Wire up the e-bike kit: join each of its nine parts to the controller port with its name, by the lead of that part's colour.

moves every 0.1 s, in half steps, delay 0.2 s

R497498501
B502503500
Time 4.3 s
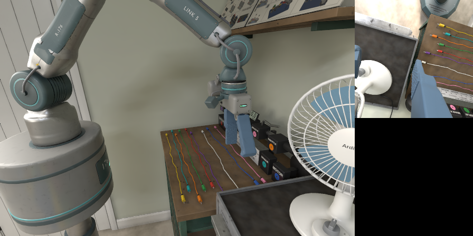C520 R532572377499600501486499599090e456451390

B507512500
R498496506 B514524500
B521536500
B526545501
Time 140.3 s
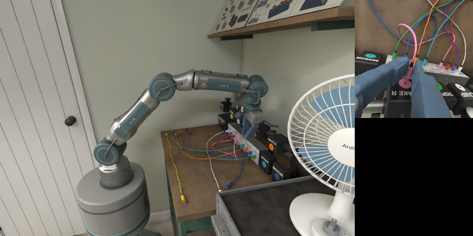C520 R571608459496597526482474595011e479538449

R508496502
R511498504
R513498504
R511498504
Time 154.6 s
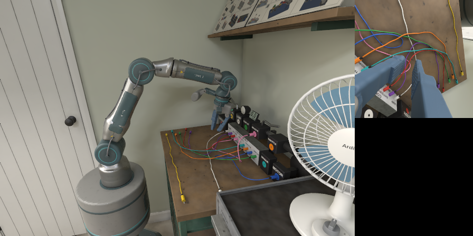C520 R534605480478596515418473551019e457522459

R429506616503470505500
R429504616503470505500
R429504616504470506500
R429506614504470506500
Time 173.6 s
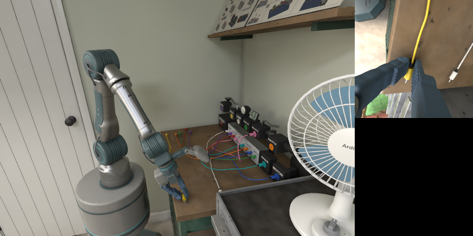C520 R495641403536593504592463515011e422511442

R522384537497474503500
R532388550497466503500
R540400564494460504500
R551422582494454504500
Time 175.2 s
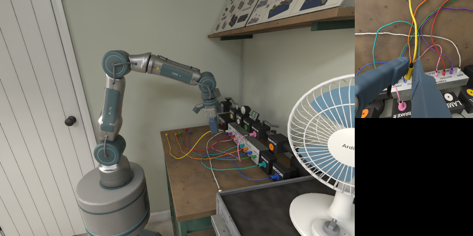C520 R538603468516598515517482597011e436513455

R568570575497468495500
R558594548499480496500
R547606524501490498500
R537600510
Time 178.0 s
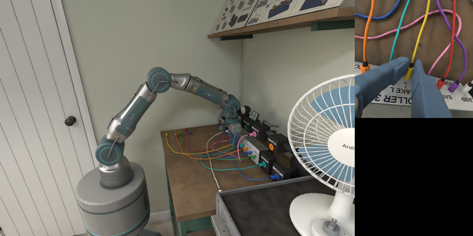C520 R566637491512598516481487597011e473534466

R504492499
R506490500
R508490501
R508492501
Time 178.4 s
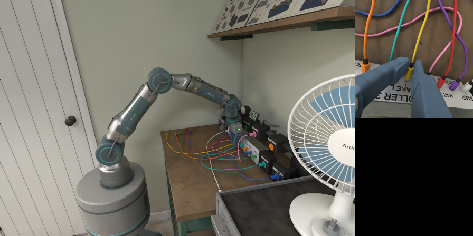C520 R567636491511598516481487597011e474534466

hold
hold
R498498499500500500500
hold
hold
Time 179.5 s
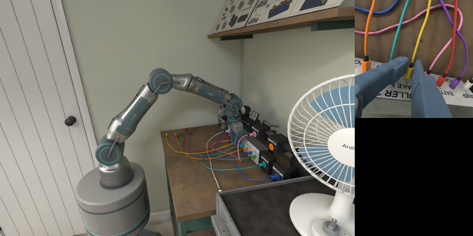C520 R568636491511598516481487597017e474535466

R499504502502504488500
R503510505505508478500
R501508503504506480500
R501504498501504490500
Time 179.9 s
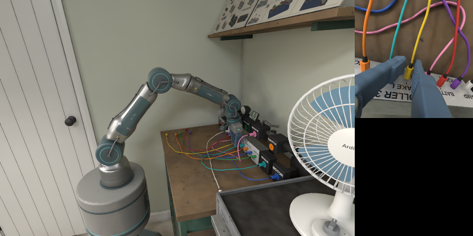C520 R568637492516597516482487597017e473534466

hold
hold
hold
R498498499500500500483
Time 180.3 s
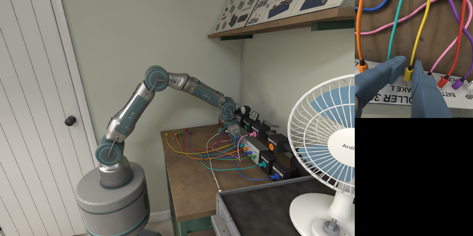C520 R569638492523596517484487598017e470532466

hold
hold
hold
hold
R503496499
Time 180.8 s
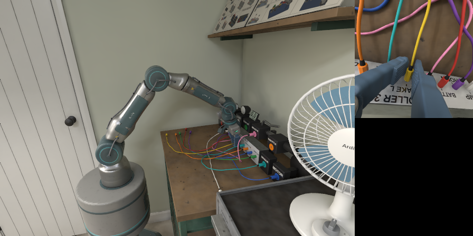C520 R569638492523596517484487598012e470532466

R506496500
R513496500499500502500
R515494501
R515494501499500502500
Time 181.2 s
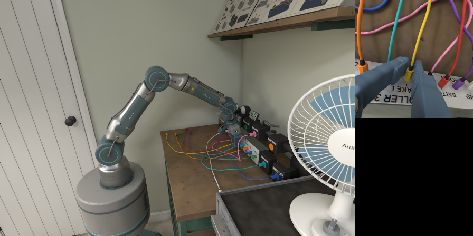C520 R569638492523596517484487598012e471532466

R515494501499500502500
R508494501499500504500
hold
R508494501500500500500
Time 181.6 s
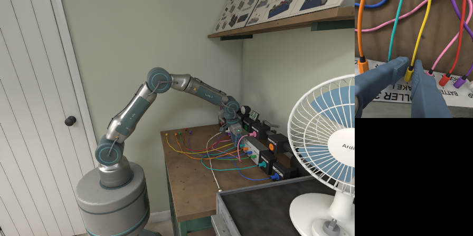C520 R570638492519597516484487598012e473534466

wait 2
R504496499
R501498498500500500510
R501498498500500500504
hold
R500498500
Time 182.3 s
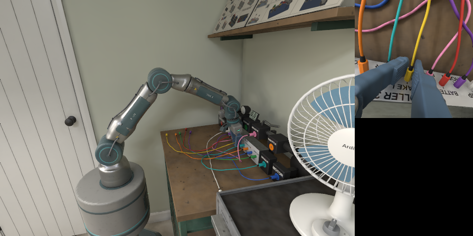C520 R570638492518597516485487598012e474535466

R497494501
R494482498
R489462494
R479434493500496500500
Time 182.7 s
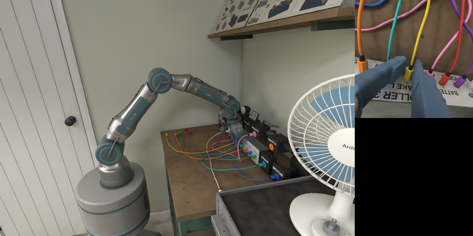C520 R570638492518597516484487598016e474535466

R468412496501488503500
R453396504503476505500
R439394514504466506503
R419404528506458508500
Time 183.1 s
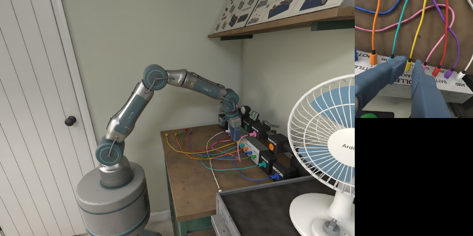C520 R568628491518597516482487598016e467529465

R404422543505452510500
R394452556505446512500
R389476565505444512500
R387496570502446513500
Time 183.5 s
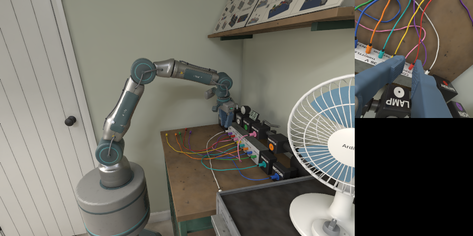C520 R551606497507597524455482587019e456522464

R387506570500448513500
R387512570500448513500
R387512570502448513500
R387512570499446515500
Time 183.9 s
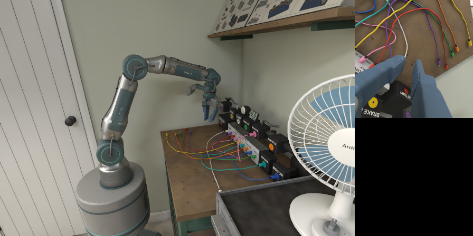C520 R528604511490596525427476564019e447518467

R387512569498446514500
R389514569498448512500
R388518567498450512500
R390530561496452511500
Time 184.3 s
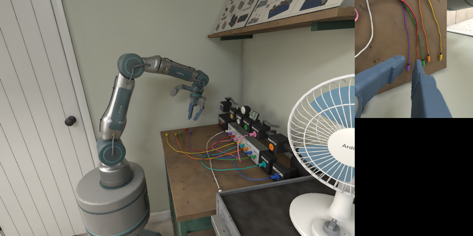C520 R506607525474595517410470532019e442517472

R395546552495456509500
R405568541498466508500
R420582527498478506500
R441584512499488504500
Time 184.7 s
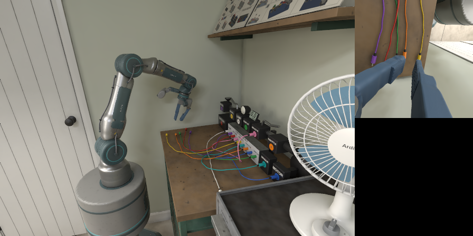C520 R483613538464593503407464502019e438518480

R459576503
R473556498
R482536496502500501500
R490516499
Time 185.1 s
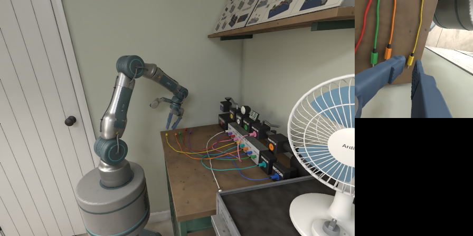C520 R470630542462592498408462492019e439520486

hold
hold
hold
hold
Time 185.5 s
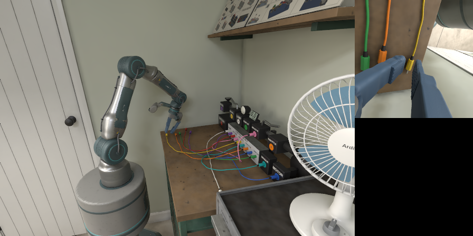C520 R468636542461592498408461491019e440520488

R493512496
R487524496500502500500
R484530497
R486526498501502498495
R490520497
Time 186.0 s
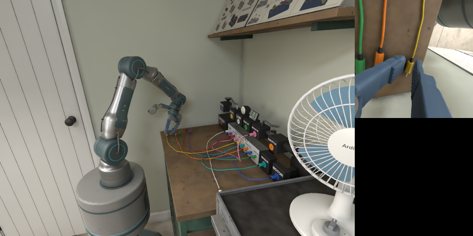C520 R467639542461592499408461492019e440521488

R492514498
hold
R496504499
R496504499501500503495
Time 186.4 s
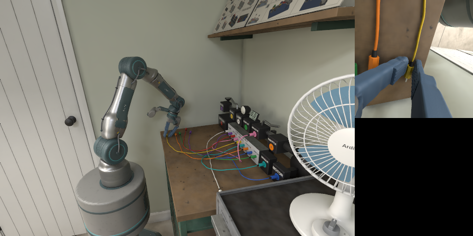C520 R465643542463593499408463493013e440521489

hold
hold
hold
hold
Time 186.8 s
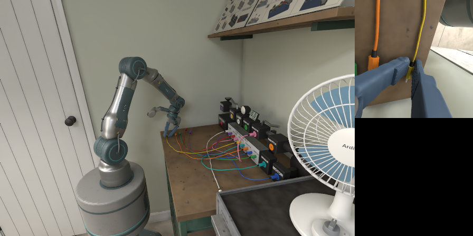C520 R465643542462593499408462493011e440521489

hold
R496486499
R497464497500502500500
R506430496500508500500
R519404494501516498500
R530386493501522498500
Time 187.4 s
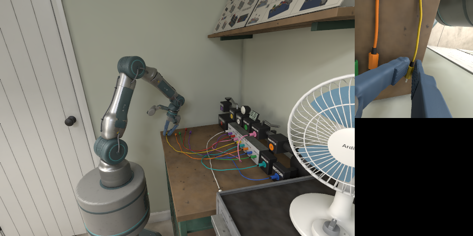C520 R465638542462592499408462494011e439520488

R539380491501528498500
R555386486499538497500
R574398480499546496500
R597422473499554496500
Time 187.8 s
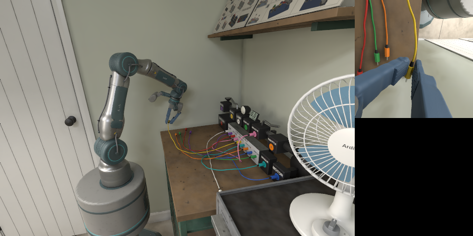C520 R472615541464593507408463510011e433516479

R613448469497560495500
R624474467497564497500
R627490464497564495500
R630496462496564494500
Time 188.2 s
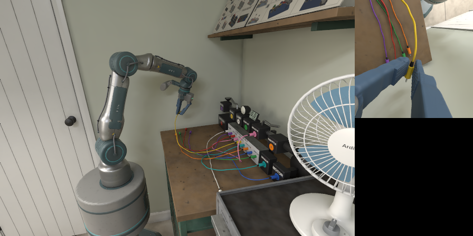C520 R493601536471594518418466546011e435515473

R628498462496564494500
R630500462496564494500
R630500462496562494500
R629504466496558494500
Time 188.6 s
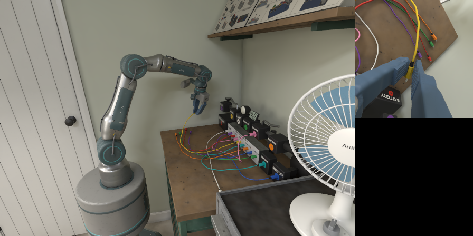C520 R520600528484595526447470579011e445518472

R624510473497550497500
R609518487497534497500
R589528499499516497500
R558530504
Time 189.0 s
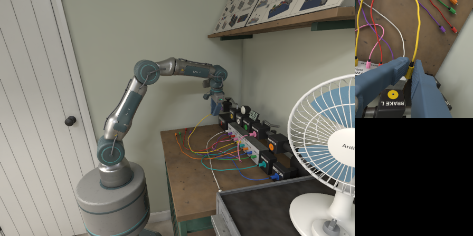C520 R547602522495596526481473594011e459525473

R532526504
R512514502
hold
hold
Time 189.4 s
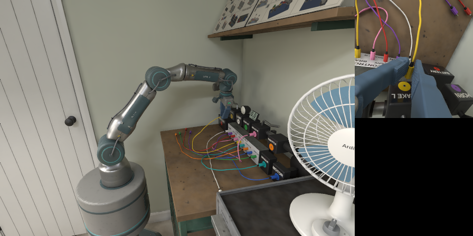C520 R558608523496596526484474595011e470534475

hold
R504498499
R508498501
R508498501
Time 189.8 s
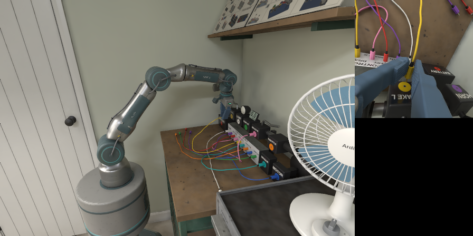C520 R558608523497596526484474595011e470534475

R508496501
R508496501
R508498501500500500494
R508498501500500500494
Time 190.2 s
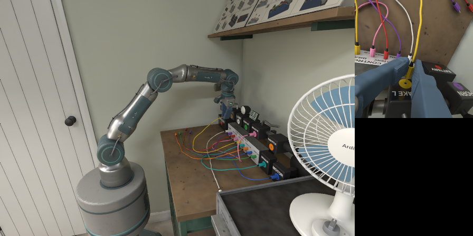C520 R560608523497596526484474595011e472536476

R509498499500500500494
R509496499
R511496499
R513496500
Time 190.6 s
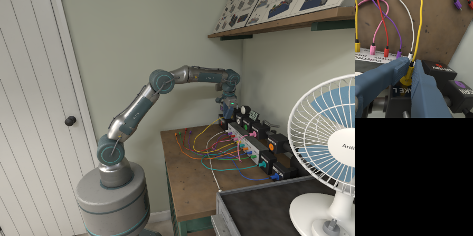C520 R562608524496597526484474595010e474538477

R515496501
R516496501
R516496501
R513496500
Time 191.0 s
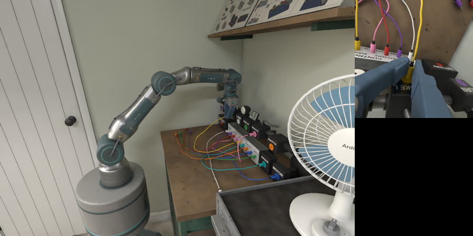C520 R564608524496597526484474595010e477540477

hold
hold
R506496500501500498500
R501498498501500498510
R501498498500500500505
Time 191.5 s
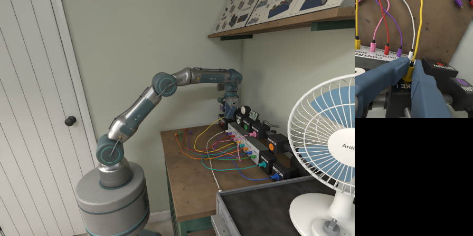C520 R564608524495597526484474595010e478542478

hold
R499498497
hold
hold
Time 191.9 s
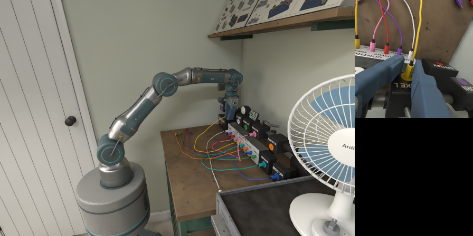C520 R565608524495597526484474595020e478541478

hold
R496496499
R496492499
R497478495
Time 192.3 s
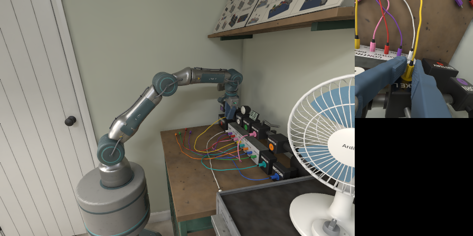C520 R565608524495597526484474595016e478541478

R494462492501498498500
R478444491501486498500
R455436496502468501500
R432454514504450501500
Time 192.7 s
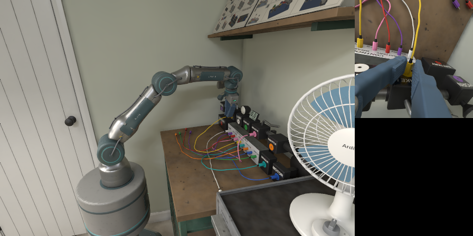C520 R564603524495597526483474595016e477540477

R417486534506438502503
R411508553505432504500
R412518564505432504500
R415526569504432506500
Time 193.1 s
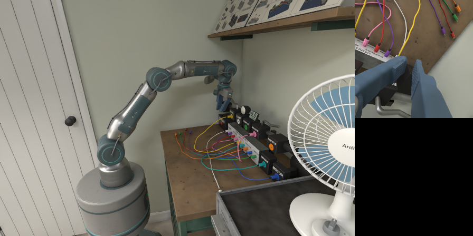C520 R550596528486596525449471581017e471535477

R414528571504432506500
R414530571503432505500
R412532570502434507500
R411544568502436507500
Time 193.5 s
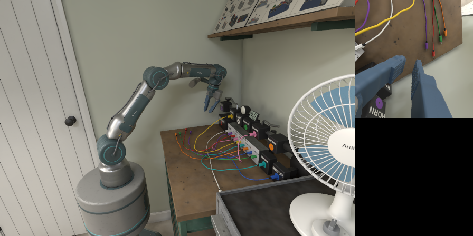C520 R532602543472594518417467546019e467534485

R413558562502440507500
R417578549503452505500
R426590533501466504500
R443590515501482503500
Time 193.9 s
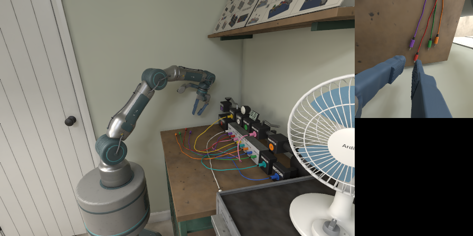C520 R516611556464593505407464509019e464537496

R458580505
R473558498
R482538498500500500500
R490516497
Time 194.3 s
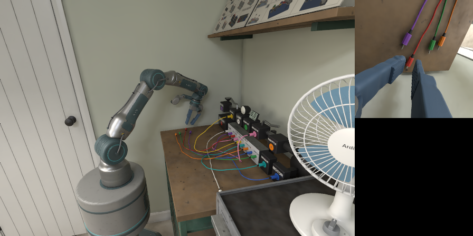C520 R503632560462592500408462493019e461538501

R496504499
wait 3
R499496497
hold
R499496496
hold
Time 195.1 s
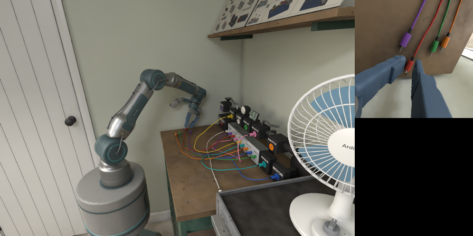C520 R501636560462592500408462493019e461539502

R499496497
hold
R496500499
R492510498500502500500
R486522498502504501500
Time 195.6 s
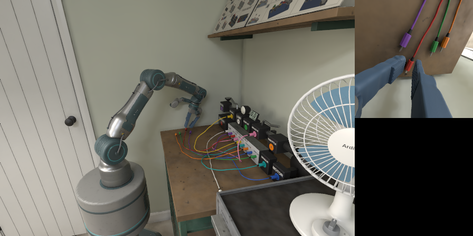C520 R502635560462592500408462493019e461539502

R484528499502506501500
R485528499500504500496
R490522499
R494514498
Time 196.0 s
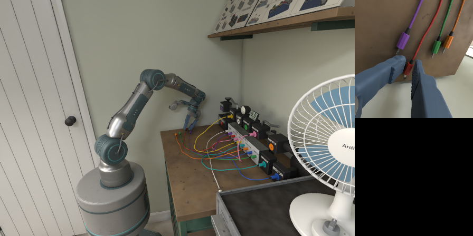C520 R499640560461592501408461496019e461539502

R494506498
R494504498
R494504498502502501494
hold
